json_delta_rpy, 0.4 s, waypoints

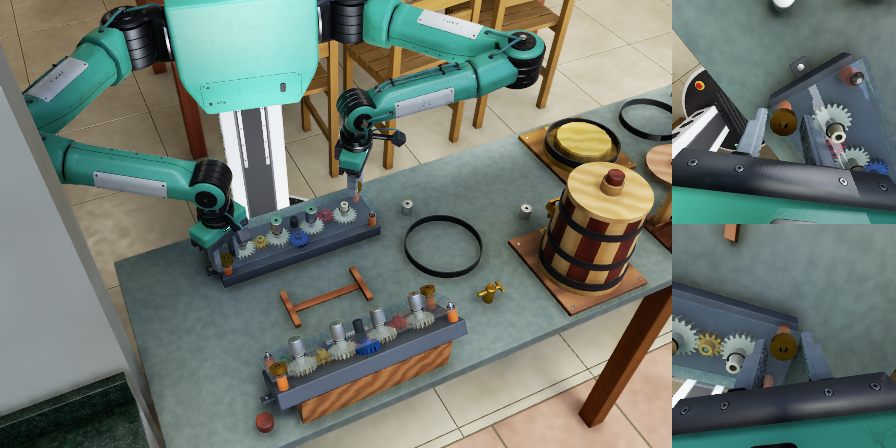R 536 -118 75, 0 0 -100, 63 -78 0, 38. L 382 193 76, 0 1 -100, 87 -49 0, 38. Base. Camera 1423 -75 1092, -67 14 -73, 21 98 -1

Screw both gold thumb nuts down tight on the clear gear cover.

{"right": {"position": {"x": -0.1, "y": -0.5, "z": -0.4}, "rotation": {"roll": 0.1, "pitch": -0.1, "yaw": -0.1}, "grip": 0.18}, "left": {"position": {"x": -0.4, "y": -0.6, "z": -0.3}, "rotation": {"roll": -0.1, "pitch": -0.1, "yaw": 0.0}, "grip": 0.18}}
